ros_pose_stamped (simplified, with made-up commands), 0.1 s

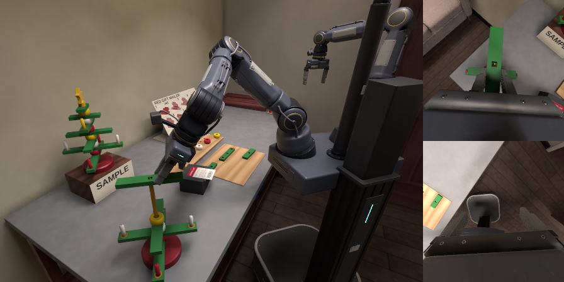R 407 -179 377, 0 0 -100, 0 -100 0, 110. L -140 721 304, 6 57 -82, 99 -11 0, 29. Base. Camera -653 719 656, 86 -24 -45, -28 -96 -1
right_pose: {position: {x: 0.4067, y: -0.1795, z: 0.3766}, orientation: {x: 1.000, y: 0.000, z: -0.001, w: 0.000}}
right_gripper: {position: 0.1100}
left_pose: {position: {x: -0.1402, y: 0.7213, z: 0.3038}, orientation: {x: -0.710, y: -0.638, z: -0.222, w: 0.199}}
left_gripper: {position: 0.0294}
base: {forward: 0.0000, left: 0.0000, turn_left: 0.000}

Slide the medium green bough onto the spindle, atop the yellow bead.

right_pose: {position: {x: 0.4071, y: -0.1801, z: 0.3764}, orientation: {x: 1.000, y: 0.000, z: -0.001, w: 0.000}}
left_pose: {position: {x: -0.1395, y: 0.7212, z: 0.2792}, orientation: {x: -0.710, y: -0.637, z: -0.222, w: 0.200}}
left_gripper: {position: 0.0003}
base: {forward: -0.0001, left: 0.0001, turn_left: 0.000}
